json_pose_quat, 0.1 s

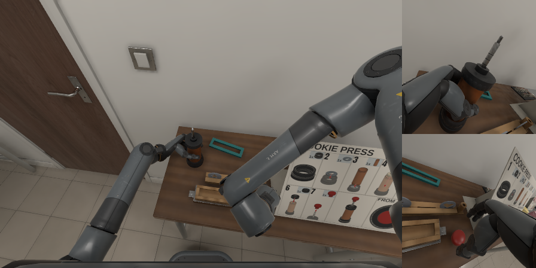R 307 -182 81, 1 0 -100, 65 -76 1, 73, tips 16 2 123, 28 91 125, 6 92 125, -13 40 66. L 515 13 81, -15 -89 -43, -98 18 -2, 36, tips 17 -16 123, 25 -67 124, 6 -72 124, -14 -43 56. Base. Head 0 53. Camera 124 0 699, 61 0 -79, 0 -100 0
{"right": {"position": [0.307, -0.182, 0.081], "rotation": [0.001, 0.937, 0.348, 0.006], "gripper": 0.073, "thumb": [0.016, 0.002, 0.123], "index": [0.028, 0.091, 0.125], "middle": [0.006, 0.092, 0.125], "ring": [-0.013, 0.040, 0.066]}, "left": {"position": [0.515, 0.013, 0.081], "rotation": [0.403, 0.538, -0.652, 0.351], "gripper": 0.036, "thumb": [0.017, -0.016, 0.123], "index": [0.025, -0.067, 0.124], "middle": [0.006, -0.072, 0.124], "ring": [-0.014, -0.043, 0.056]}, "base": [0.000, 0.000, 0.000], "head": [0.001, 0.919]}

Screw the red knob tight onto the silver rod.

{"right": {"position": [0.307, -0.181, 0.078], "rotation": [0.001, 0.938, 0.346, 0.007], "gripper": 0.071, "thumb": [0.017, 0.004, 0.123], "index": [0.028, 0.090, 0.125], "middle": [0.006, 0.091, 0.125]}, "left": {"rotation": [0.404, 0.538, -0.651, 0.351], "gripper": 0.022, "thumb": [0.019, -0.051, 0.113], "index": [0.025, -0.052, 0.120], "middle": [0.005, -0.054, 0.118]}}
